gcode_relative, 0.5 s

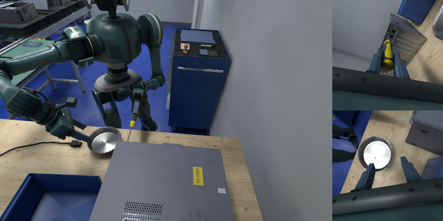R 436 -375 1083, 9 50 -86, 98 -18 0, 57. L 443 -166 1049, 77 -64 1, -8 -12 -99, 24. Camera 927 -429 1576, -54 50 -68, 65 76 4

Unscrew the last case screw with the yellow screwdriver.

T2 G91 G1 X-7.6 Y6.8 Z0.6 A-11.0 B11.2 C-1.1 S0.2
